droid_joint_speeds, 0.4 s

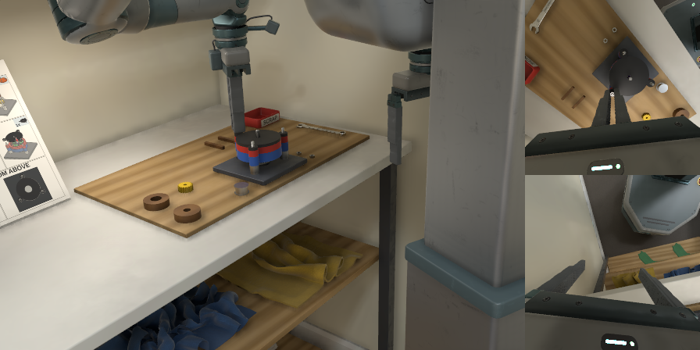R joints 6 38 -22 121 39 -106 36, 415 -317 32, 0 0 -100, 0 100 0, 128. L joints 65 11 -83 78 66 -87 142, 626 -6 94, 0 0 -100, -97 25 0, 9. Torso joints 805. Base. Camera -481 466 486, 83 -39 -39, -45 -89 -7

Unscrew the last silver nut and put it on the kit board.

[0.00, 0.00, 0.00, 0.00, 0.00, 0.00, 0.00, 0.00, 0.14, 0.01, -0.22, -0.01, 0.19, 0.15, -1.83, 0.81, -0.001, 0.000, 0.000, 0.000]
